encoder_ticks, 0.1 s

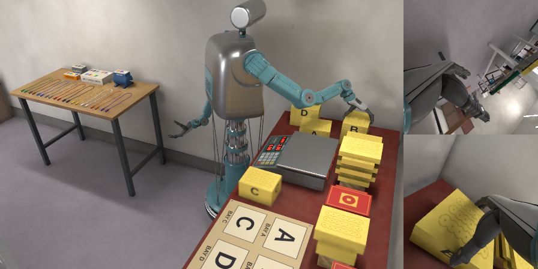R joints 50 14 -35 58 -1 -77 66, 629 -282 913, 2 -1 -100, 72 -69 2, 96, tips 15 -25 116, 21 118 117, 4 117 118. L joints -10 12 -123 27 112 -49 14, -380 236 739, -92 2 39, 39 1 92, 96, tips 15 12 123, 21 -106 124, 4 -106 125. Torso joints 400. Base. Camera -517 -1718 1933, 14 83 -54, 98 -21 -7
2612,2210,1655,2713,2036,1171,2803,96,15,-25,116,21,118,117,4,117,118,1936,2183,653,2355,3325,1490,2204,96,15,12,123,21,-106,124,4,-106,125,400,0,0,2048

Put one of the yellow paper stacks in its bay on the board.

2594,2216,1647,2749,2020,1161,2815,96,16,-3,123,21,99,124,4,106,121,1936,2183,653,2356,3325,1490,2204,96,15,12,123,21,-106,124,4,-106,125,400,0,0,2048
